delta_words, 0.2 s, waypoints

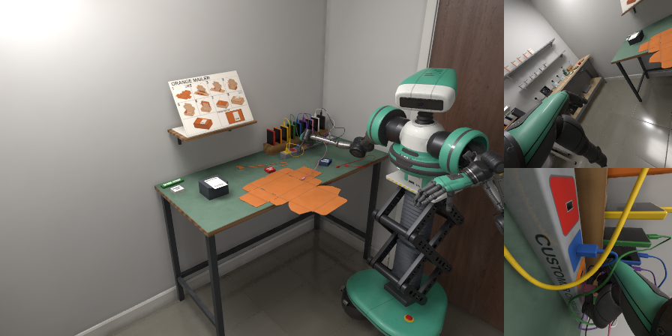R 357 874 2260, 61 62 50, -57 -9 82, 2, tips 14 36 105, 20 62 109, 6 45 64, -11 43 57, -22 42 51. L 576 635 1035, -27 96 2, 96 27 -4, 96, tips 15 12 123, 21 -106 124, 4 -106 125, -13 -107 122, -28 -104 102. Base. Camera 1763, -2 42 91, 100 4 0

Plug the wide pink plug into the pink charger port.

R right 0 tipnear 1 tipright 1 open 3t503494502i499502499m500499508r501497508l501497507 L left 2 up 1 away 2 tipaway 0 B500500500
